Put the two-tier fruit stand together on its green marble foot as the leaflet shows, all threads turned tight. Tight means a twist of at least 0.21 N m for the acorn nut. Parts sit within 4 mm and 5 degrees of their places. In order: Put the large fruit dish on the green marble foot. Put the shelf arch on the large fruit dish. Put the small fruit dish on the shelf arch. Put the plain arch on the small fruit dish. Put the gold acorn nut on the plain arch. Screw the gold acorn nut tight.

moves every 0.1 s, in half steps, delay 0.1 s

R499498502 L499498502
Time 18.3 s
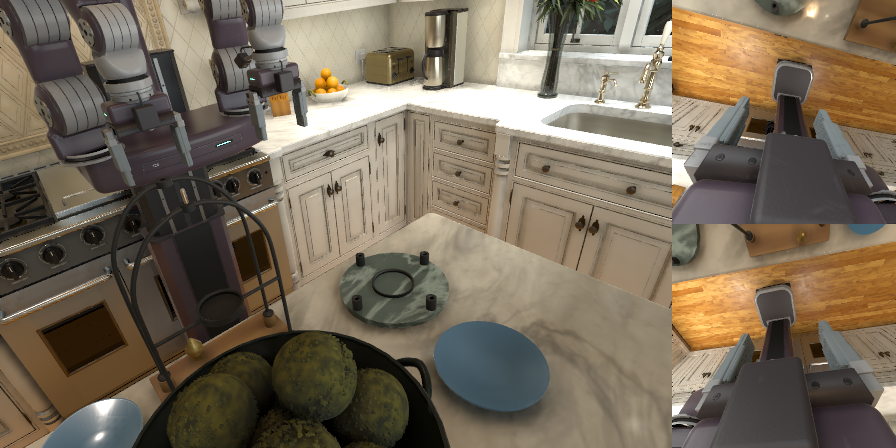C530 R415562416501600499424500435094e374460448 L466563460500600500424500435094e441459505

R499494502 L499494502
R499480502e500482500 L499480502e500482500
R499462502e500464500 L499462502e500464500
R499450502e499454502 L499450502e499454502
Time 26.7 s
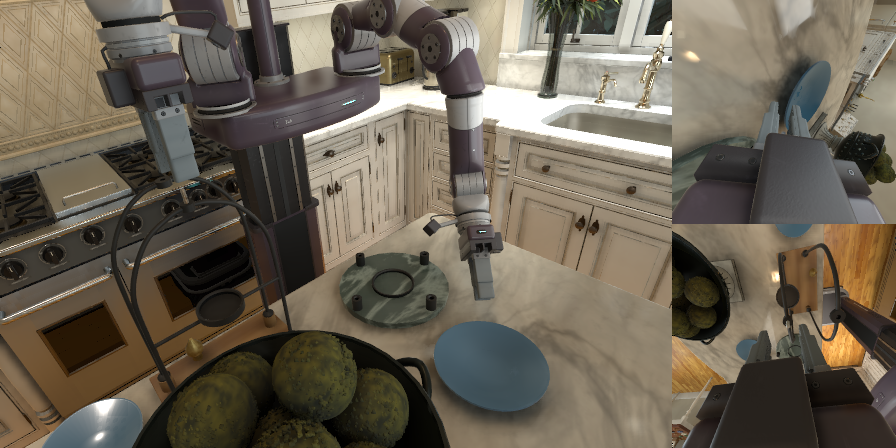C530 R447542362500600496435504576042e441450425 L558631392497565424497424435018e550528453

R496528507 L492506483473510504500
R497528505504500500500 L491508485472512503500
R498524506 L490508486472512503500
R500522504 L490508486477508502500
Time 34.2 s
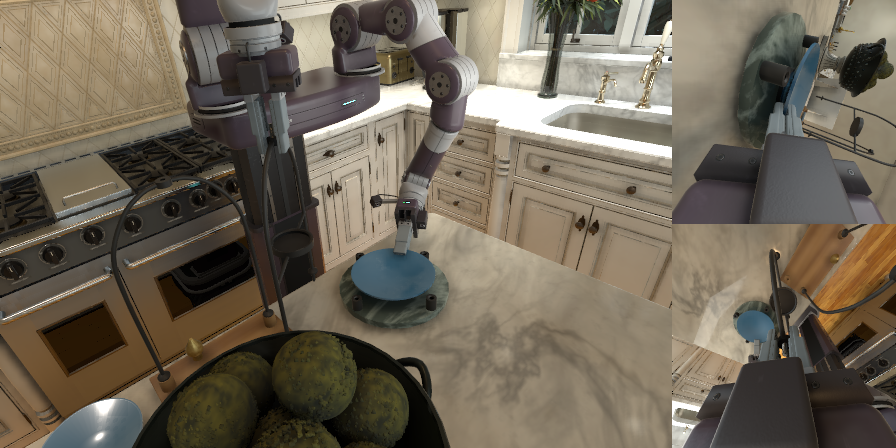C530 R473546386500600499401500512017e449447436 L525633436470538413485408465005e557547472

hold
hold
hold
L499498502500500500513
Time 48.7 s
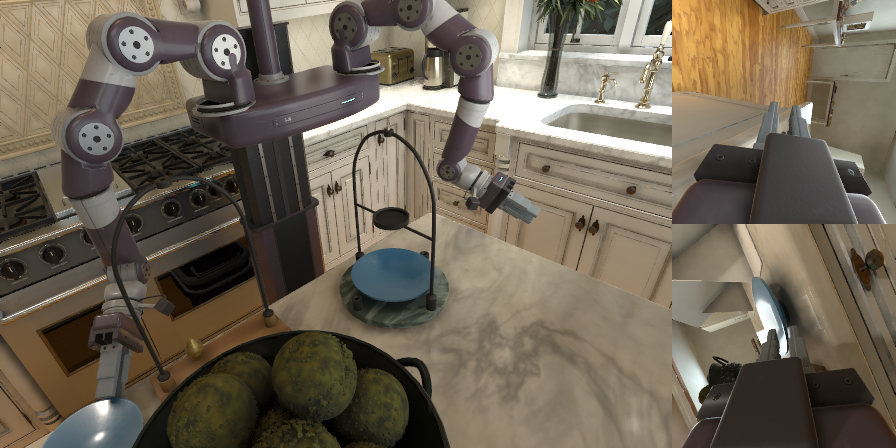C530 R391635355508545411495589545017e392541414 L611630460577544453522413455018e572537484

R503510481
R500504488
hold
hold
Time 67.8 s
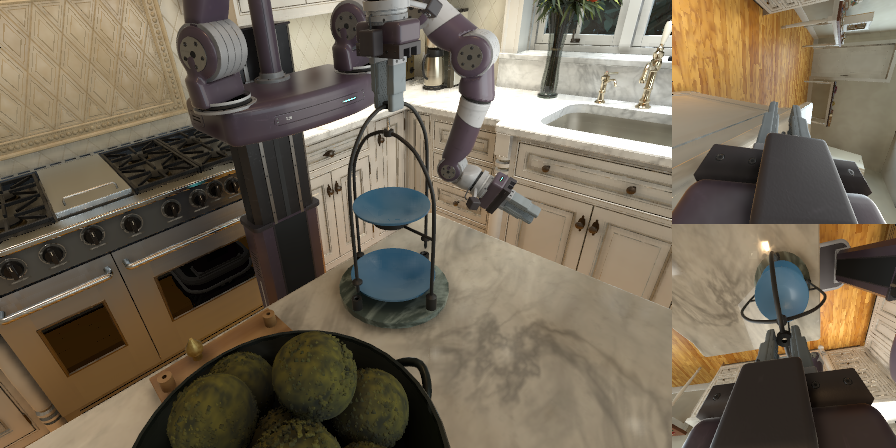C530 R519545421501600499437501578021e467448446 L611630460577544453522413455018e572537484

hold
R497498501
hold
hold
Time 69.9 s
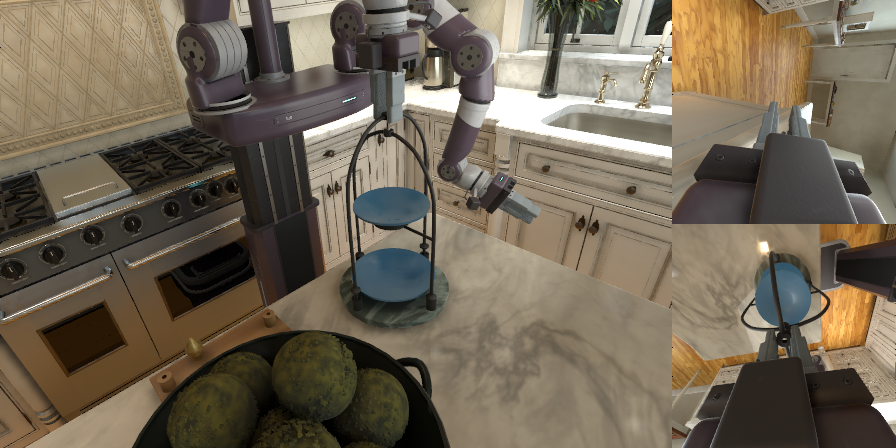C530 R518549419500600500438500578021e469449444 L611630460577544453522413455018e572537484

R496508500
R496508500
R496508502
R496508502
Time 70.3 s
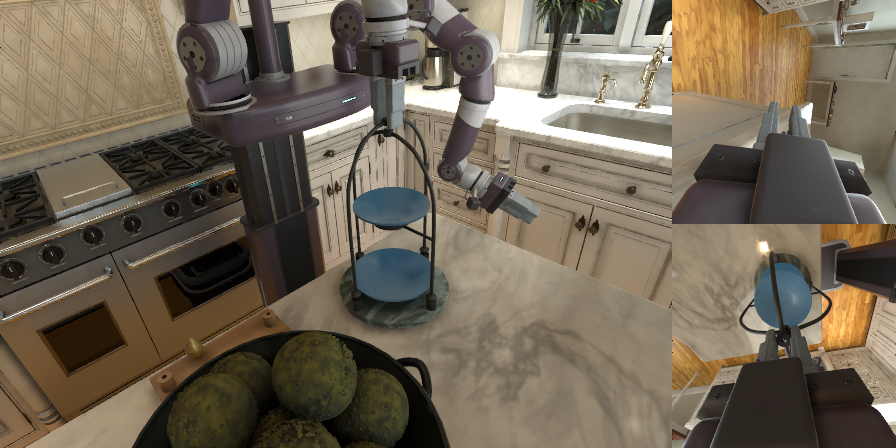C530 R518551419500600500438500578021e470450443 L611630460577544453522413455018e572537484

R497508501
R497508501
R497504501
R494500501
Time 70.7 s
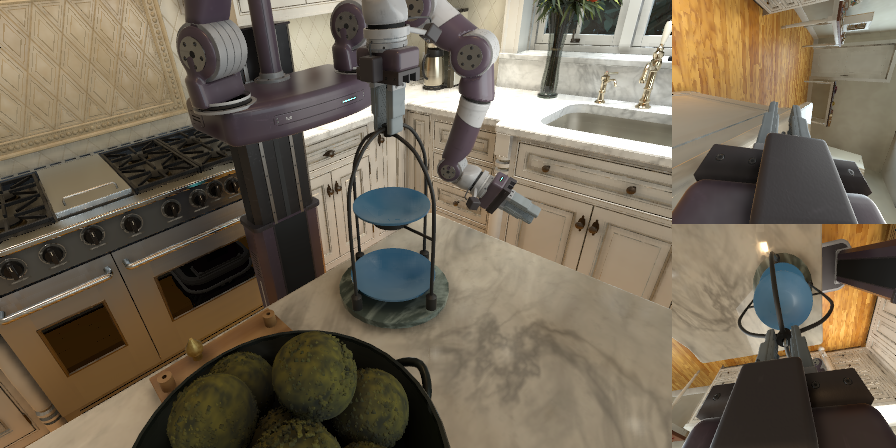C530 R518553419500600500438500578021e471451443 L611630460577544453522413455018e572537484

hold
hold
hold
R496502500500500500521
hold
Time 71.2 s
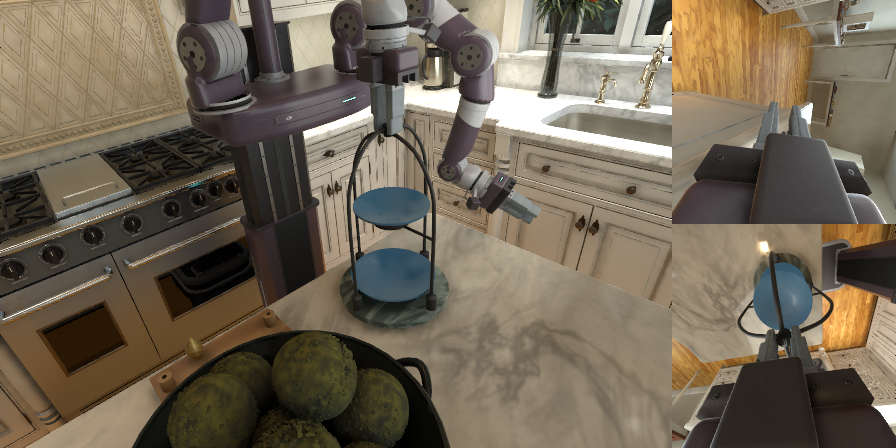C530 R518553419500600500438500578021e471451443 L611630460577544453522413455018e572537484

R497500501
hold
hold
hold
hold
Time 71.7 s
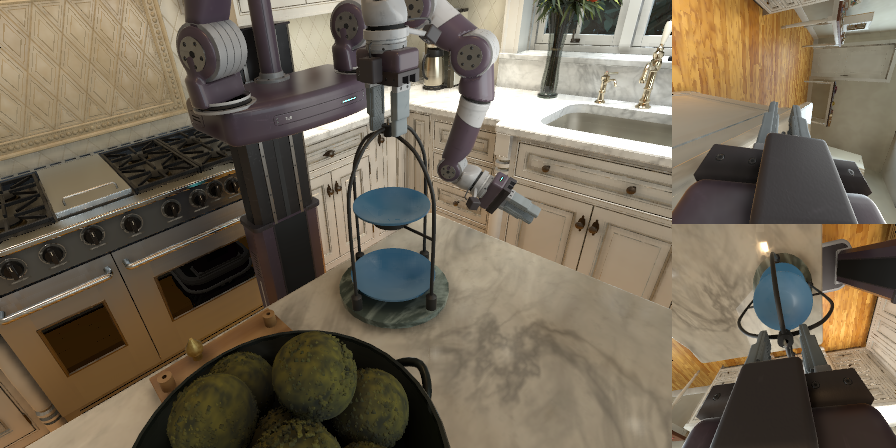C530 R518554419500600500438500578042e471451443 L611630460577544453522413455018e572537484

hold
R496478500e484502506
R496456500
R494448501
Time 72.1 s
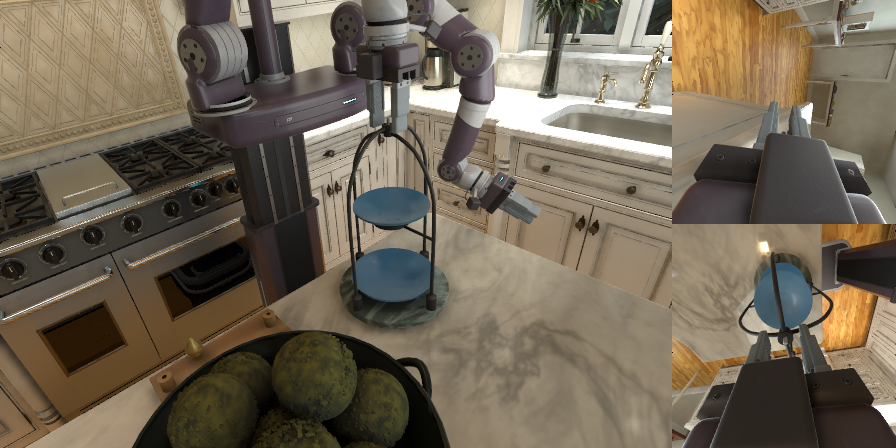C530 R518552419500600500438500578042e470451443 L611630460577544453522414455018e572537484

R491450499500498500509
R480470490500492500500
R467488477500484500500
R447504464500474500500
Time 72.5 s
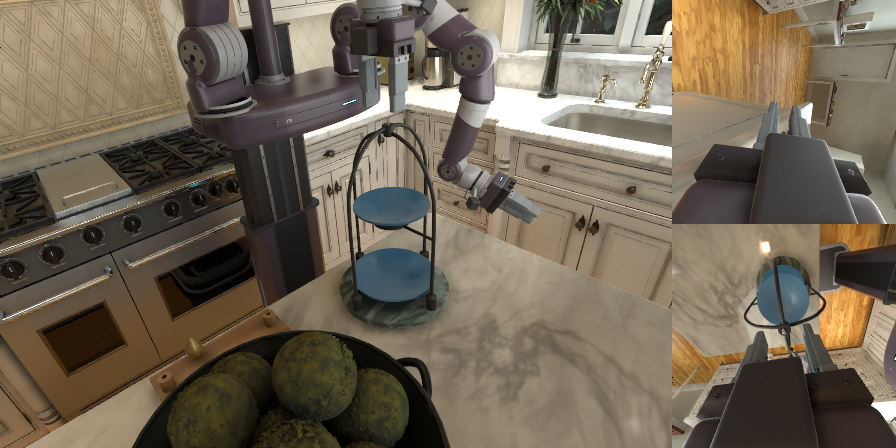C530 R515543417501600500435501576051e465449446 L611630460577544453522413455018e573537484

R430510453500466500500
R419514445500464500500
R413516444500462500500
R410516440500460500500
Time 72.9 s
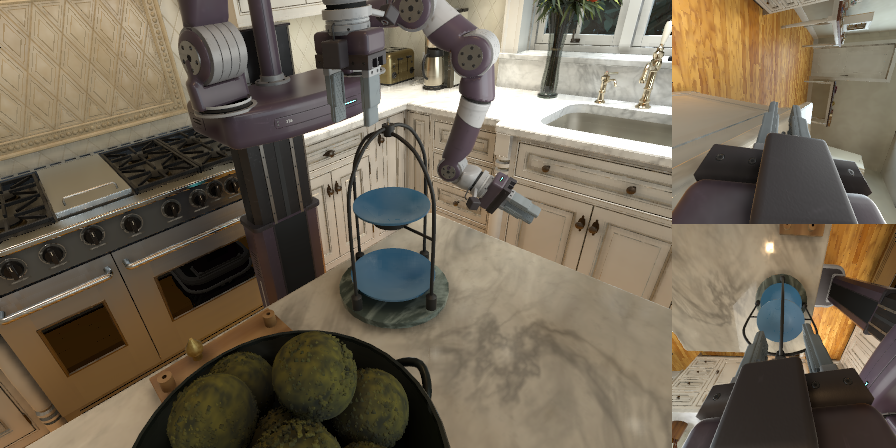C530 R501546407501600500419501558051e459447443 L611630460577544453522413455018e573537484

R410516440499460502500
R410518437499460502500
R409518439499462502500
R411520443499462502500
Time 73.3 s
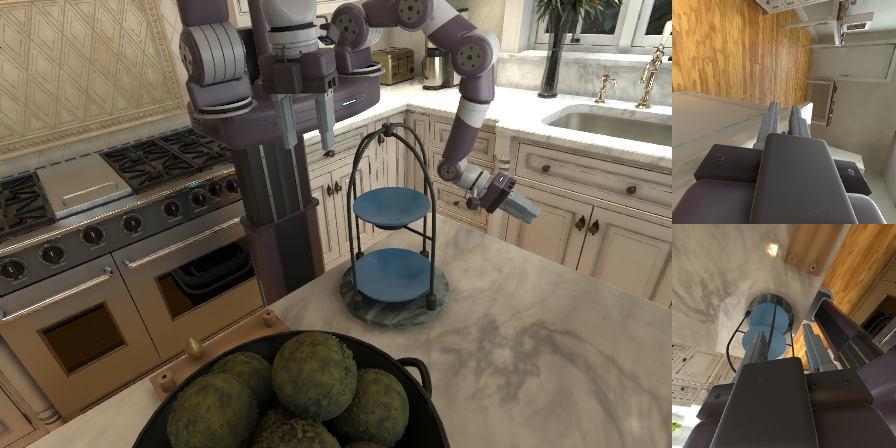C530 R483549394501600501405501532051e453448438 L611630460577544453522413455018e573537484

R413524446497460501500
R417530451497460501500
R423534457499462502500
R428540463499462502500
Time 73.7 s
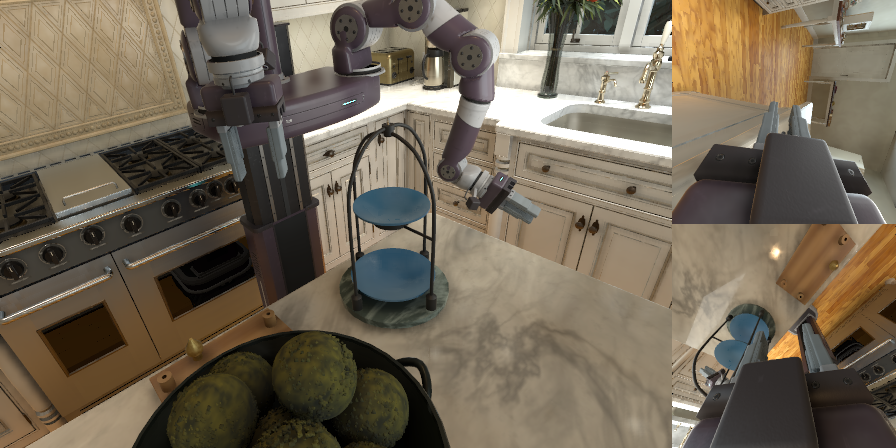C530 R468554384502600501400501507051e449450431 L611630460577544453522413455018e573537484

R431546467497460501500
R434552474497460501500
R435558479499460502500
R439566484499460502500
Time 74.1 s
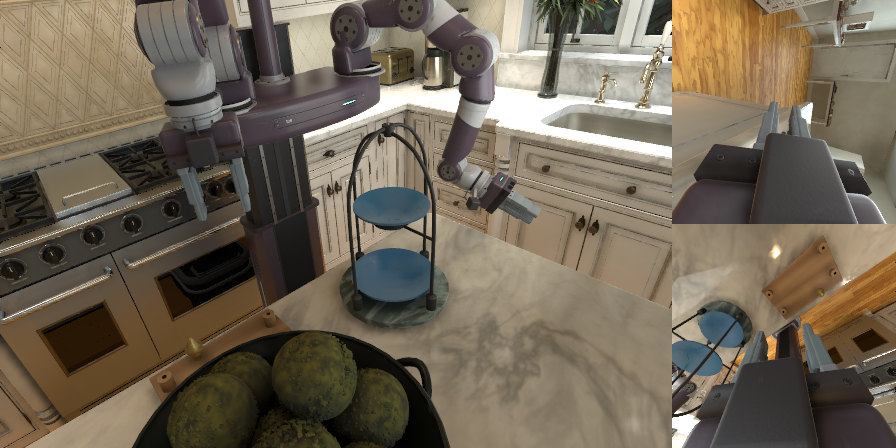C530 R452565376501600501403502475051e444455421 L611630460577544453522413455018e573537484

R443572489497462501500
R446578496497462501500
R447584501497460501500
R450594508499460502500
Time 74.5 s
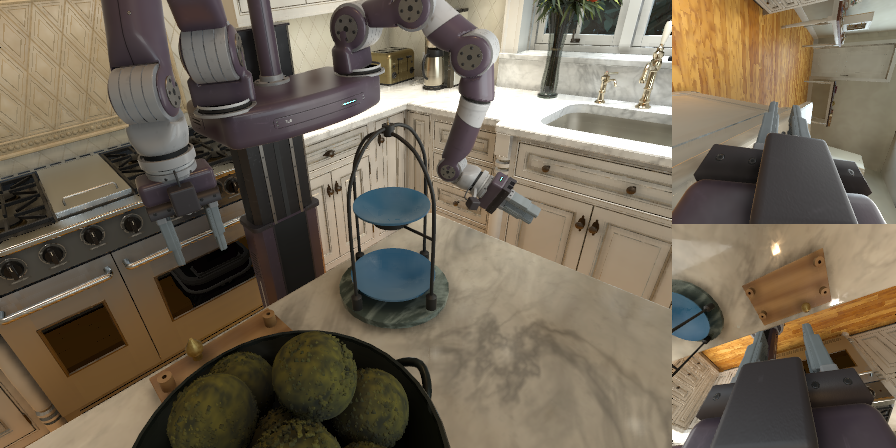C530 R441579373501600501412501452051e439463411 L611630460577544453522413455018e573537484

R452600512497462501500
R454600513497462501500
R454600513497462501500
R456598512497462501500
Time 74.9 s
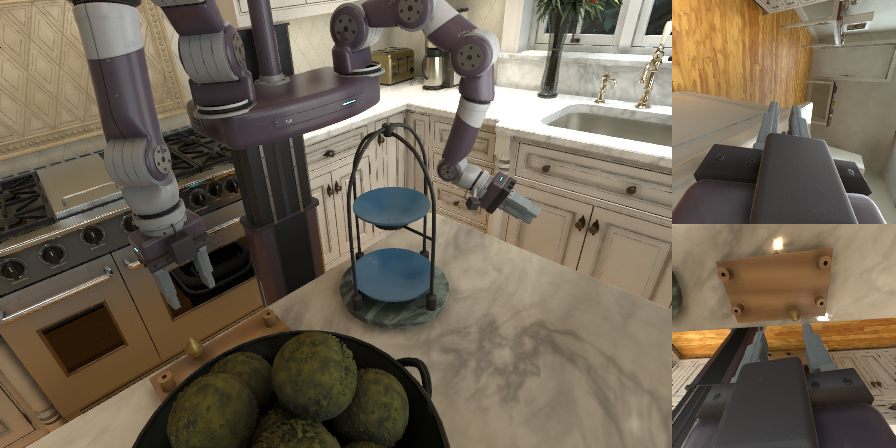C530 R430602375501600501432501427051e432478400 L611630460577544453522414455018e573537484

R461590513497466501500
R469568511499474502500
R480544509499484502500
R490520505497492501500
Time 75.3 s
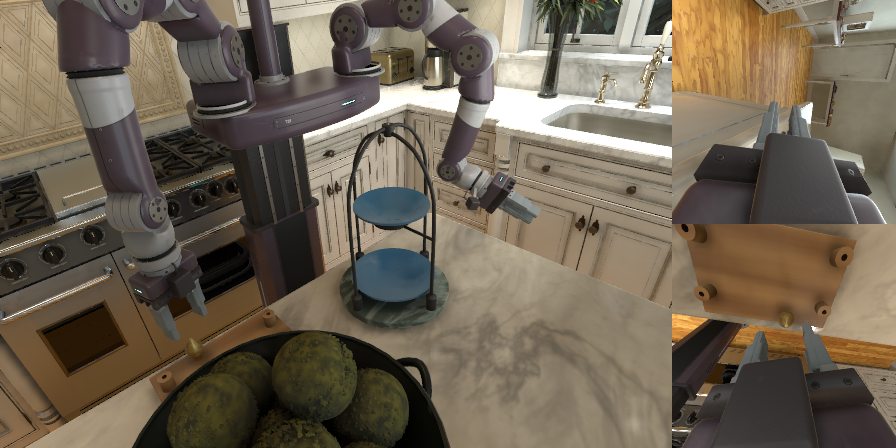C530 R423618376501600501448501415051e425493393 L611630460577544453522414455018e573537484

R496506502
hold
R501500503
hold
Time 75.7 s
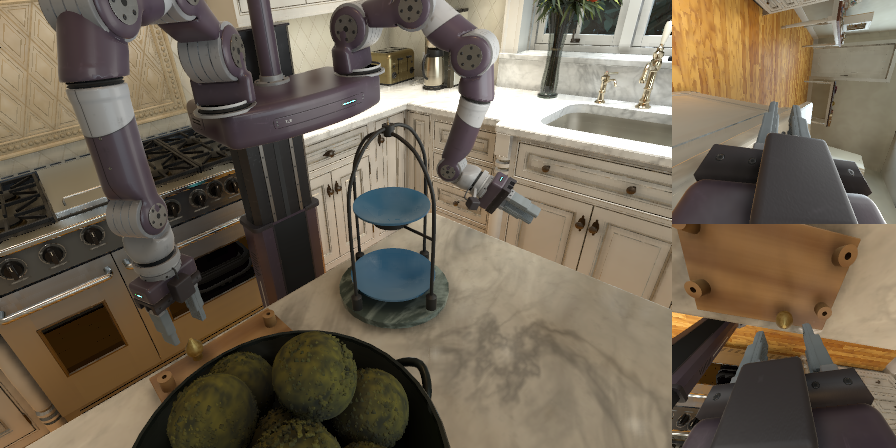C530 R422621377500600500451500413051e424496393 L611630460577544453522413455018e573537484

hold
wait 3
R502498504
hold
hold
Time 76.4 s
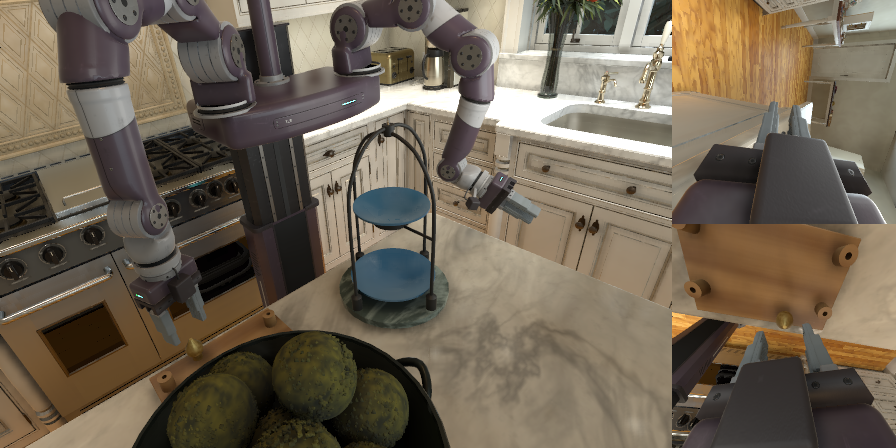C530 R422621377500600500451500413051e424496393 L611630460577544453522413455018e573537484

hold
R501514503500498500500
R502530501
R503538499499498502500
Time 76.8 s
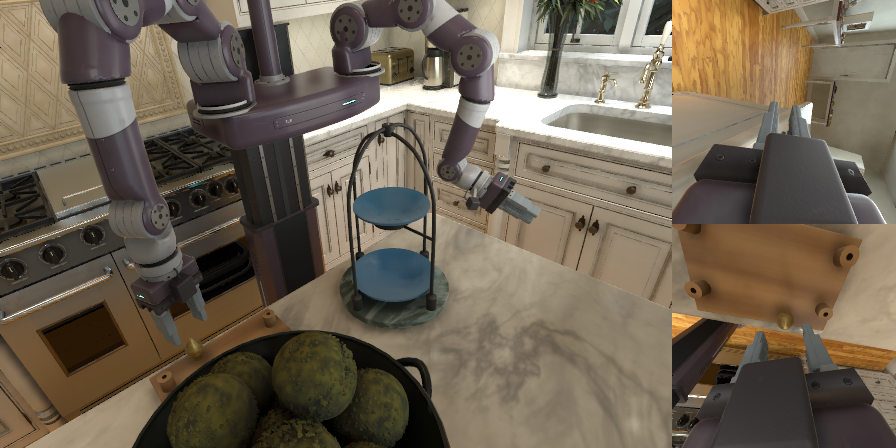C530 R422622377500600500452500413051e425497392 L611630460577544453522413455018e573537484

R503540499
R502538501
R501534503
R501528503
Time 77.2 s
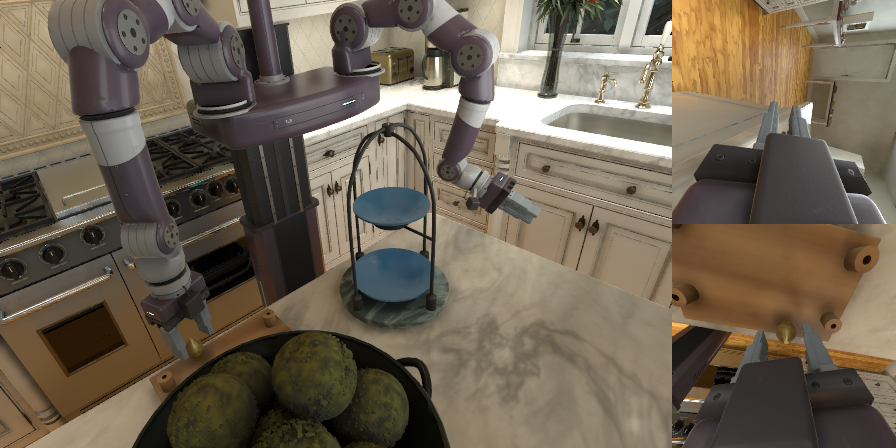C530 R423631376500600500452500412051e425505390 L611630460577544453522414455018e573537484

R501524503
hold
R499504502
hold
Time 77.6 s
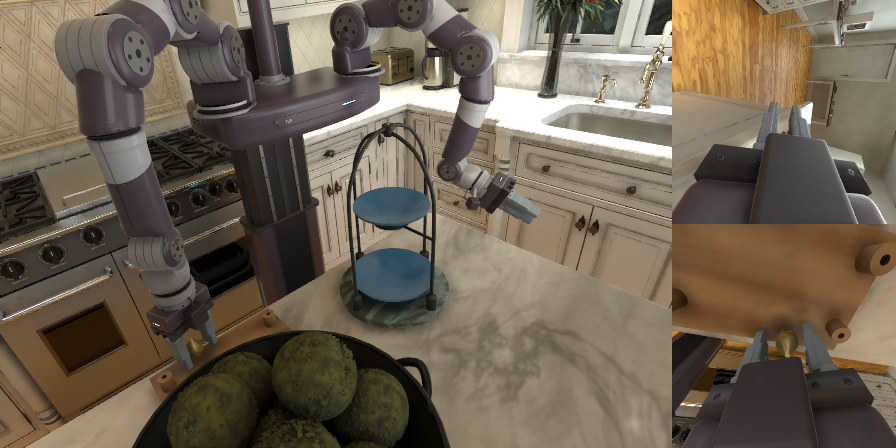C530 R423636377500600500452500412051e425510389 L611630460577544453522414455018e573537484

R499498502500500500460
R499496502500500500460
R499498502500500500460
hold
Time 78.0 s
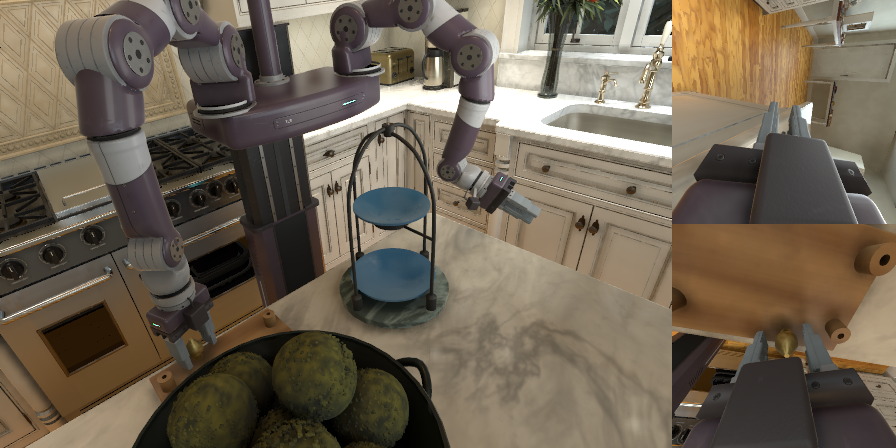C530 R423636376500600500452500412051e425511389 L611630460577544453522413455018e573537484

hold
R500498504500500500470
hold
hold
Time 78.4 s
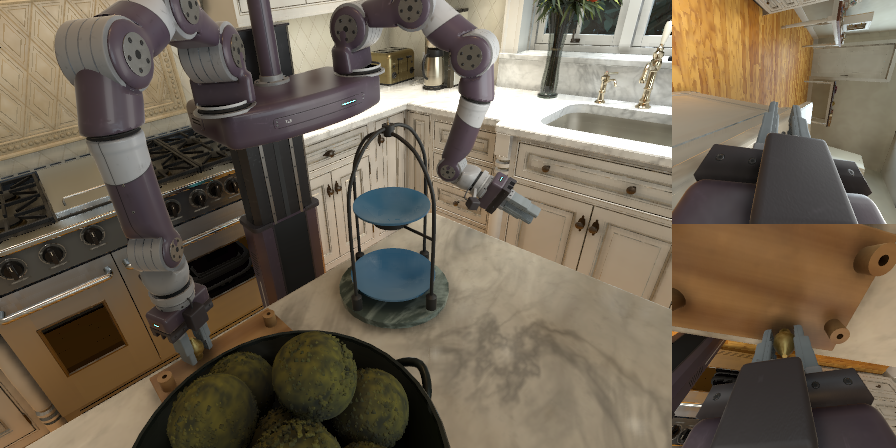C530 R423636376500600500452500412029e425511389 L611630460577544453522414455018e573537484

hold
hold
R501478503
R504458505500498500500
R510444511500492500500
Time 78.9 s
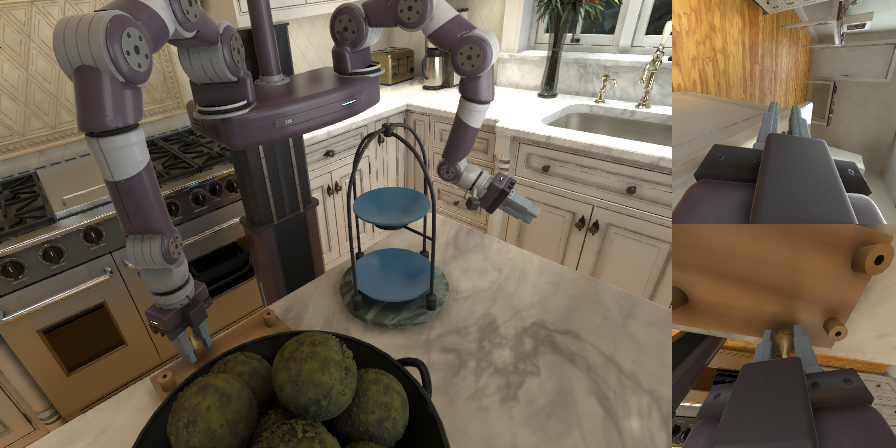C530 R423634376500600500452500412029e425509389 L611630460577544453522414455018e573537484

R519438519500486500500
R532430528501476498500
R543424537501468498500
R548420543501462498500
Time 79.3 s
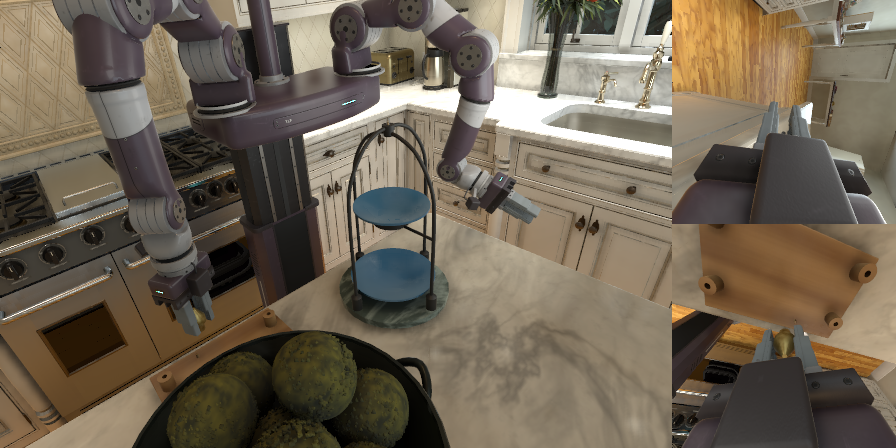C530 R428620381500600500464499407029e428496392 L611630460577544453522413455018e573537484

R550420544501462498500
R548422543503462499500
R547424542503460499500
R543426540500460500500
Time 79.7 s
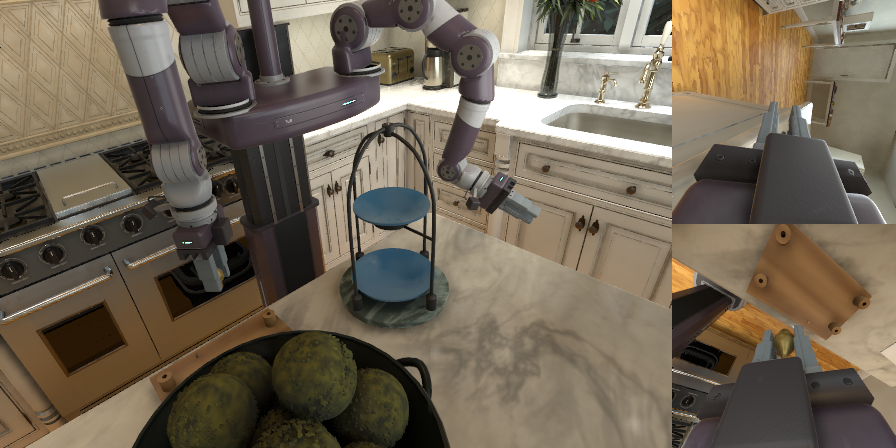C530 R438604389500600500491500400029e437480400 L611630460577544453522413455018e573537484

R543428540500460500500
R542430539501460498500
R542432539501460498500
R541434536501460498500
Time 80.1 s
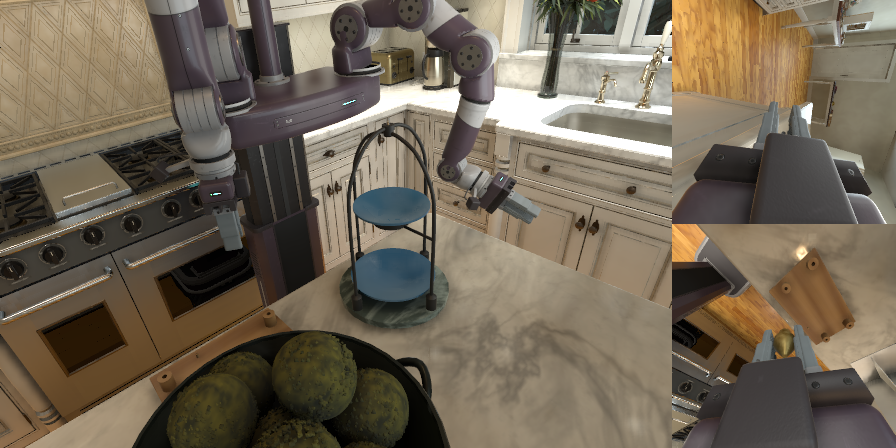C530 R447589398500600499520499402029e444465412 L611630460577544453522413455018e573537484

R540434533503462499500
R539436532503462499500
R538438534501460498500
R536438533501460498500
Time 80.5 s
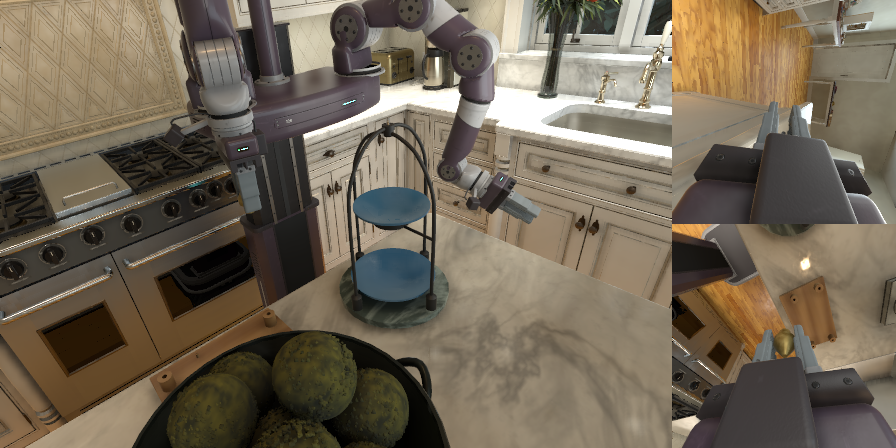C530 R456575405499600499547500412029e448454427 L611630460577544453522413455018e573537484

R537440531501460498500
R536444528501460498500
R536448526503460499500
R536456521503462499500
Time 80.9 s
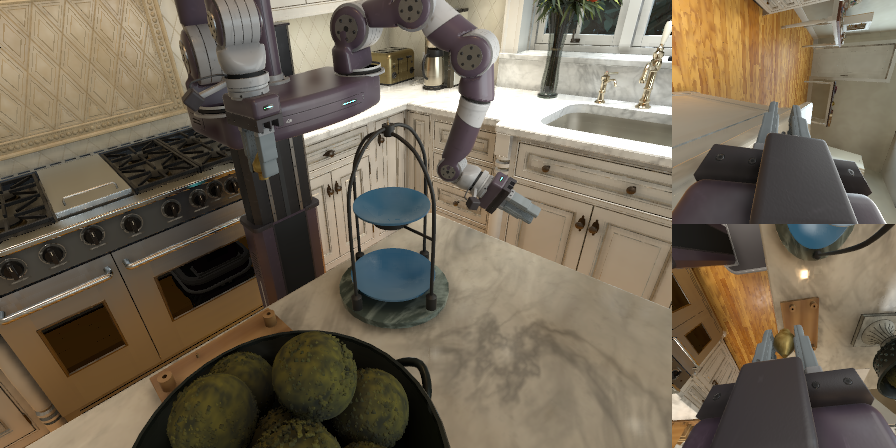C530 R464563411499600499570500429029e447447442 L611630460577544453522413455018e573537484

R536460518501462498500
R538464515501460498500
R539466513501460498500
R539468513501460498500
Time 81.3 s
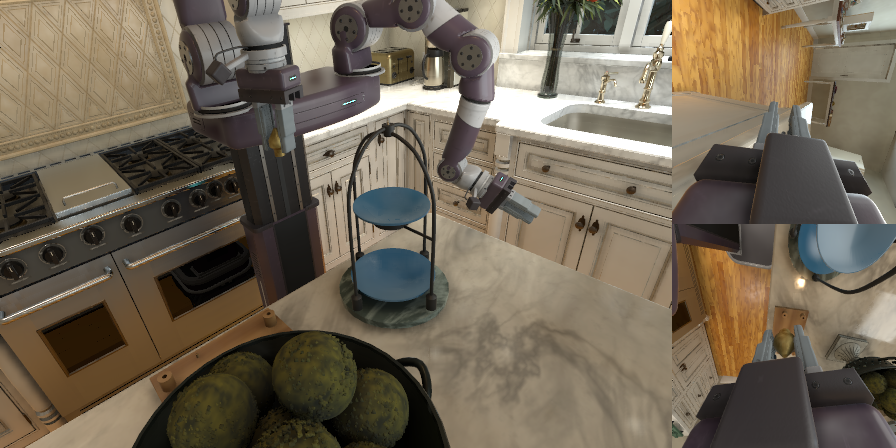C530 R471556415499600499585500448029e445444450 L611630460577544453522413455018e573537484

R540472512501460498500
R541474510501460498500
R542476508501462498500
R543478507501462498500
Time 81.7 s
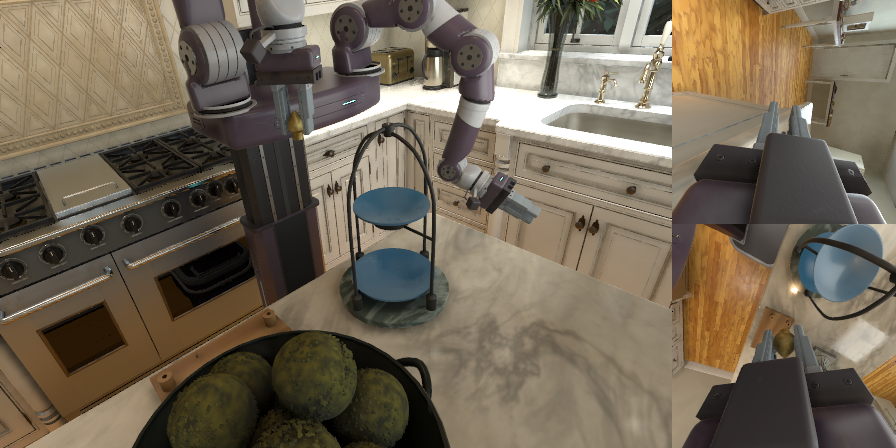C530 R480549417499600499598501478029e446443452 L611630460577544453522413455018e573537484

R543482507501460498500
R544482505501460498500
R546484503501462498500
R548486503501462498500
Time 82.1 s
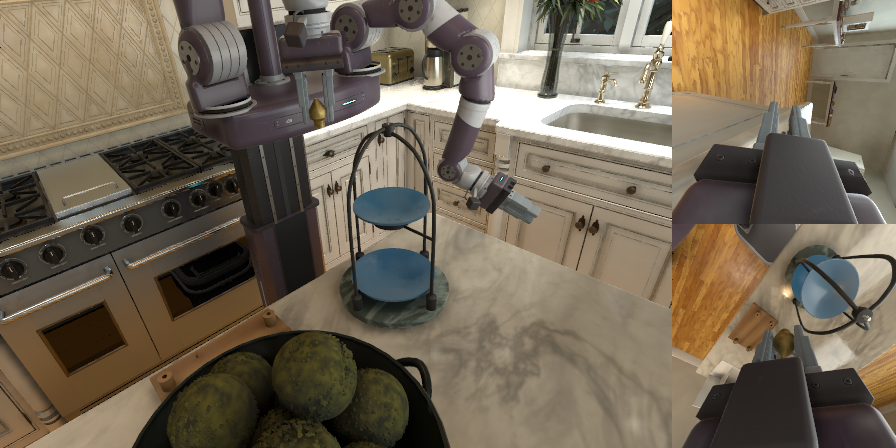C530 R490546418499600500600501506029e448444452 L611630460577544453522413455018e573537484

R548488503501460498500
R549488501501460498500
R549488501501462498500
R549488501501462498500
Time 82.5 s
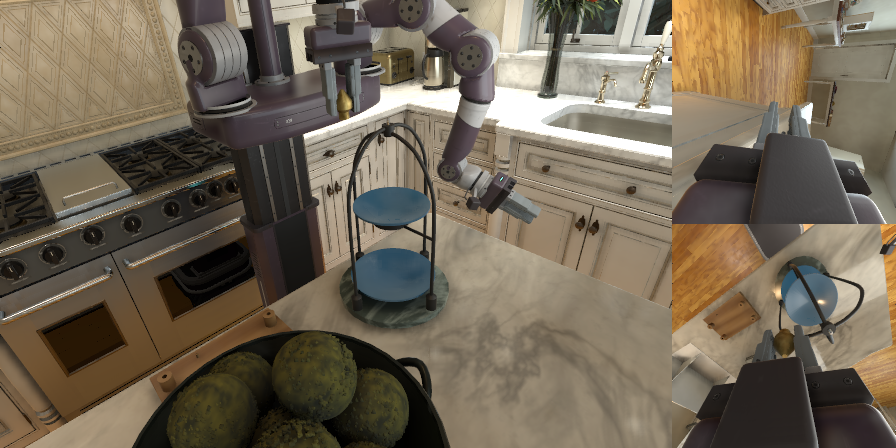C530 R501543419499600500594501535029e454444449 L611630460577544453522413455018e573537484

R549488501499462497500
R549488501501462498500
R549488501501464498500
R542490501501468498500
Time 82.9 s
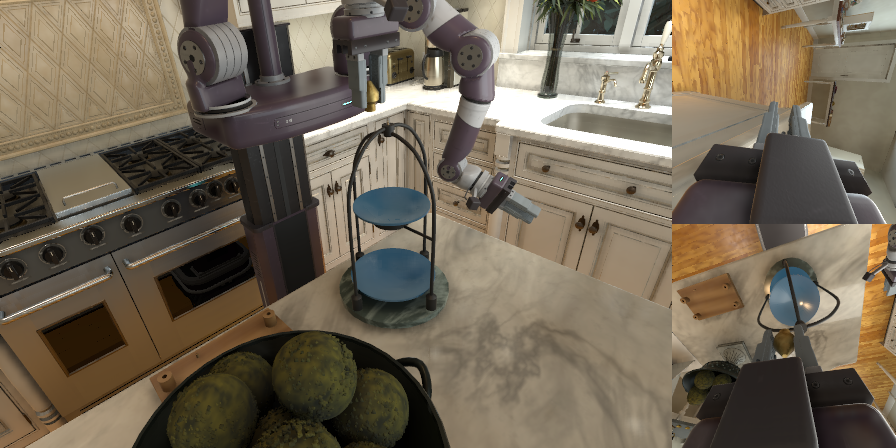C530 R510541419499600500583500556029e460446447 L611630460577544453522413455018e573537484

R531494501499476497500
R516502501499486497500
R506508502
R499508502500498500500
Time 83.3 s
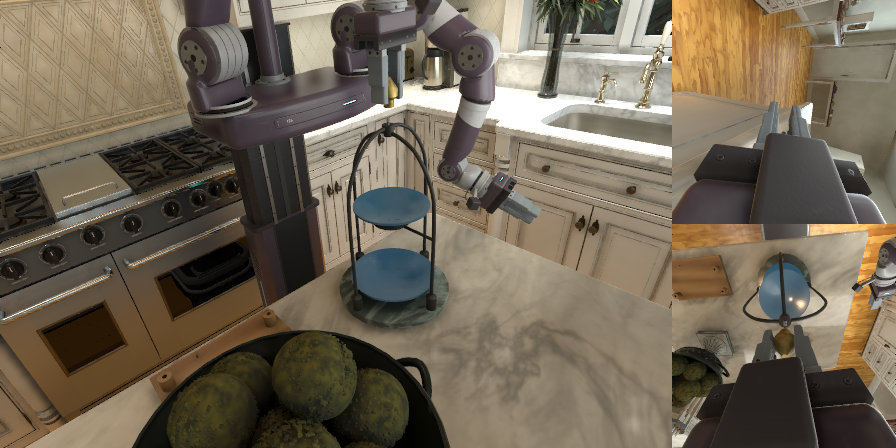C530 R518541419500600500571500571029e465448446 L611630460577544453522413455018e573537484

hold
hold
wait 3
R494500501
R493500500
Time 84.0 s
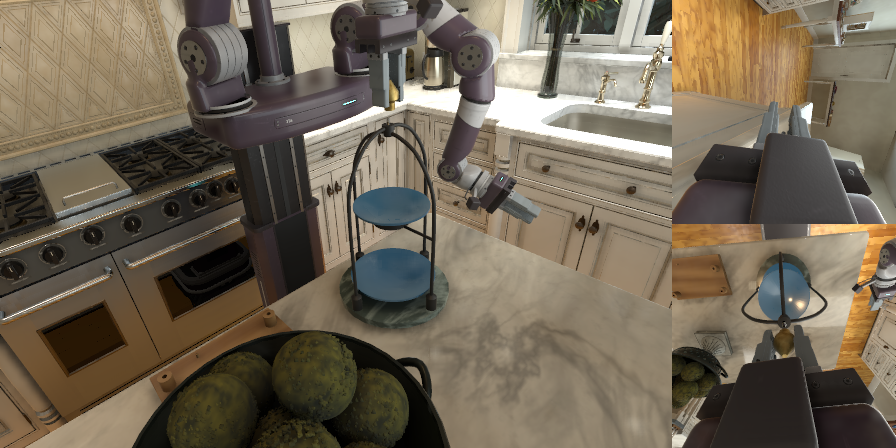C530 R518542419500600500570500571029e466448446 L611630460577544453522413455018e573537484

hold
R496498500
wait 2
R496500502
R496504502
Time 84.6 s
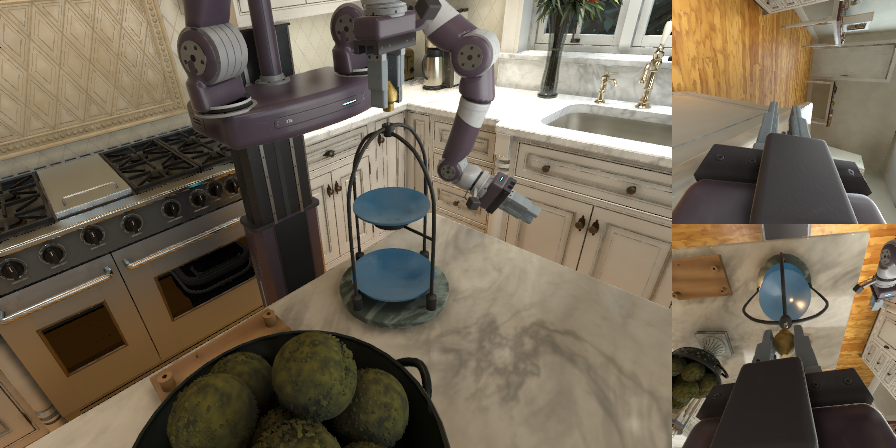C530 R518542419500600500570500571029e466448446 L611630460577544453522413455018e573537484

R495506504
R495508504
R498508503
R496508502
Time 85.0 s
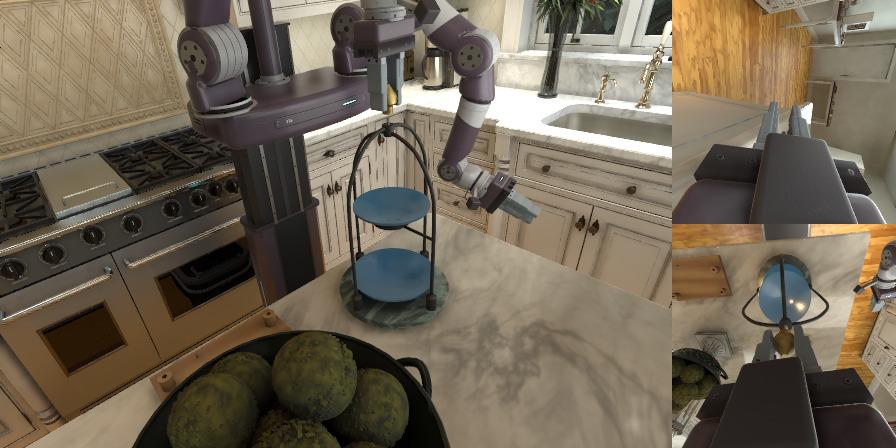C530 R517543419500600500570500571029e466448446 L611630460577544453522413455018e573537484

R496508502
R497508501
R497508501
R496508500
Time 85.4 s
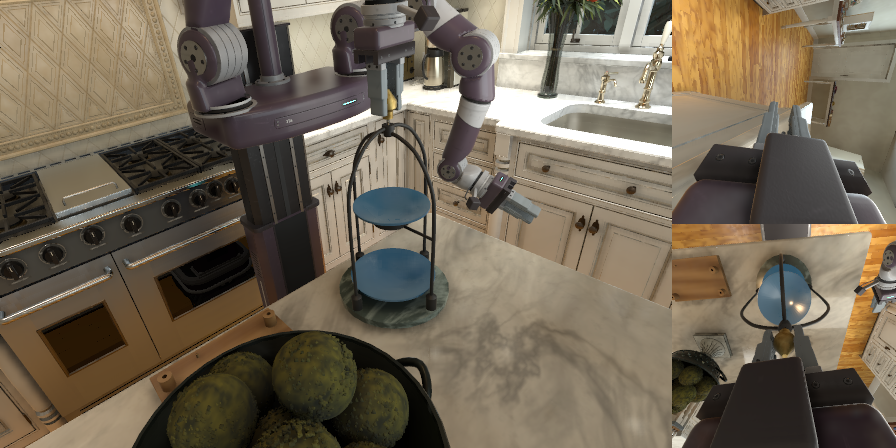C530 R518545419500600500570500571029e467449445 L611630460577544453522413455018e573537484

R494508501
R496508502
R497506501
R497498501
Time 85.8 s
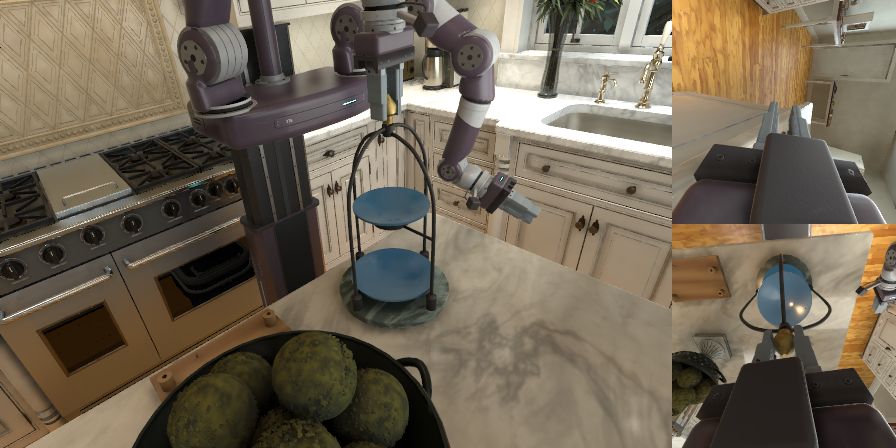C530 R517547420500600500570500571029e468449445 L611630460577544453522413455018e573537484

hold
hold
hold
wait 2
R497498501500546500500
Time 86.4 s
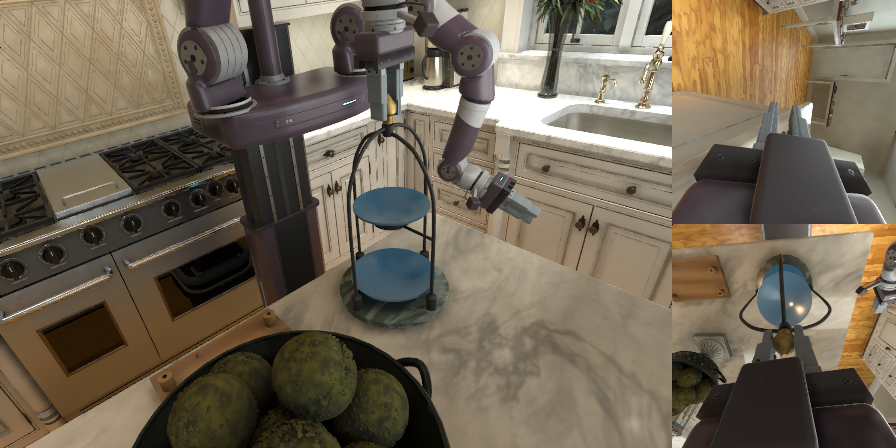C530 R517547420500600500570500571029e468449445 L611630460577544453522413455018e573537484

R497498501500590500500
R498498499500610500500
R497498498500610500500
R496498500499610502500
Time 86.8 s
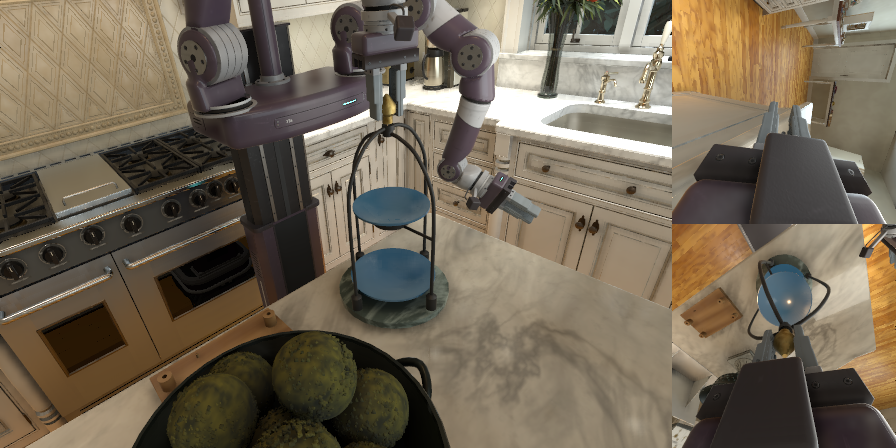C530 R518547420500600501596500527029e468450445 L611630460577544453522413455018e573537484

R496498500499610502500
R496498500499612502500
R494498501498612503500
R494498501498612503500
